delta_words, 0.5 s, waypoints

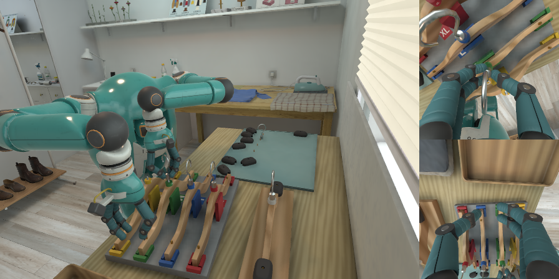R -193 389 424, 0 100 1, -96 0 28, 27, tips 0 -22 146, 12 21 147, -12 22 147. L -164 402 681, 6 100 -7, -83 1 -56, 4, tips 0 11 145, 12 -12 146, -12 -8 146. Base. Camera 563, -3 40 92, 100 7 0

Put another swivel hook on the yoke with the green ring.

R right 0 open 1t500500500i500500500m500500500 L down 10 close 4t500489495i500510496m500508497 B500500500
